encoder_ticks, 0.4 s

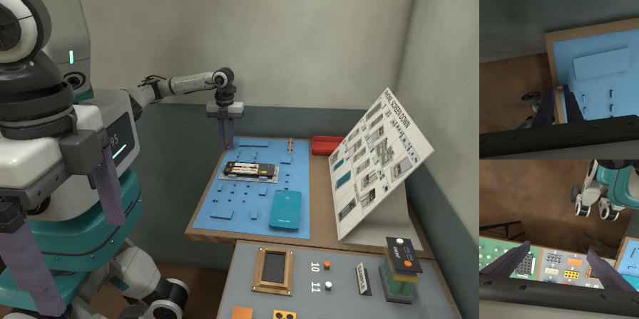R joints 10 134 22 108 -37 101 -151, 292 -330 285, 0 0 -100, 0 100 0, 128. L joints 128 104 -117 115 -93 103 101, 301 499 15, 0 0 -100, 100 -4 0, 20. Torso joints 249. Base. Camera 522 -583 568, -14 86 -49, 99 14 -3
2162,3573,2295,3279,1625,3195,325,128,3507,3230,715,3359,985,3216,3196,20,249,0,0,2048

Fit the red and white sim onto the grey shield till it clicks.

2162,3573,2295,3279,1625,3195,325,128,3486,3227,741,3359,993,3219,2983,30,249,0,0,2048
